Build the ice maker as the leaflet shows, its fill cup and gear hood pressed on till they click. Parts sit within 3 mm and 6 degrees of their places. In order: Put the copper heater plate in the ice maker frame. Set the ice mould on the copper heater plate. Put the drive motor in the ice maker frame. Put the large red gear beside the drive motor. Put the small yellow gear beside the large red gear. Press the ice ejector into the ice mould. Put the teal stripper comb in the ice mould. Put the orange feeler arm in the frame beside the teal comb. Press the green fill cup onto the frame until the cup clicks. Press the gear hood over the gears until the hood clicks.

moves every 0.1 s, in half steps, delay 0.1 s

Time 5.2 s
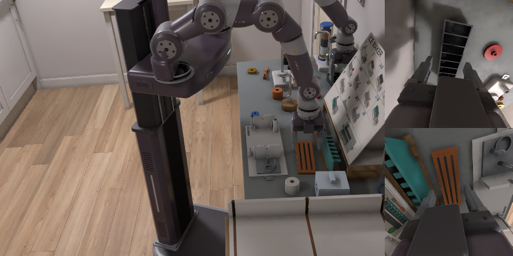C533 R573739561499600500401499511071e543617565 L634735673500600500400500493078e585629669

R498508498
hold
hold
hold
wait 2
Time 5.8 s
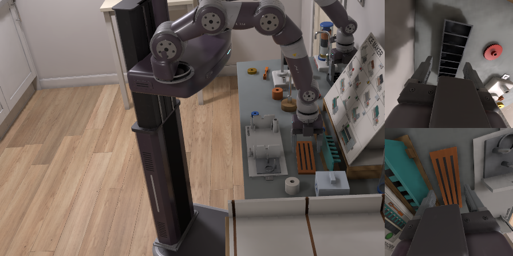C533 R573741561500600500401500512071e544619565 L634735673500600500400500493078e585629669

R496496499 L496494499
hold
hold
hold
hold
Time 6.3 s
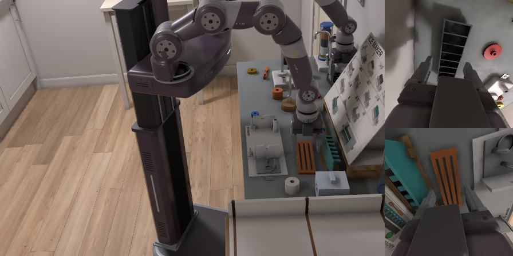C533 R573741561500600500401500512071e544619565 L634735673500600500400500493078e585628669

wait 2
R496508499500502500500
R496520501
R496528501
R496532499
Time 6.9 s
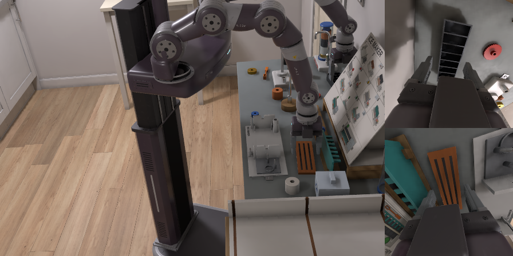C533 R573744561500600500401500513071e544621565 L634735673500600500400500493078e585628669

R498526498
R498516500
R498506500
hold
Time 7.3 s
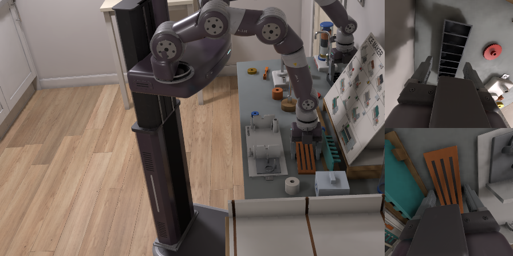C533 R573749561500600500401500513071e545626565 L634735673500600500400500493078e585628669

hold
R498498498500500500460
R498498498500500500460
R498498498500500500460
R498498498500500498490
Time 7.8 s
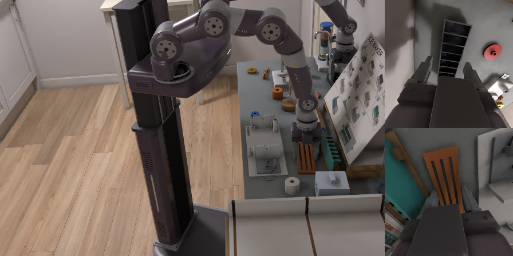C533 R573749561500600500401500513057e545626565 L634735673500600500400500493078e585628669

R498498498500500498490
R498498498500500500490
hold
hold
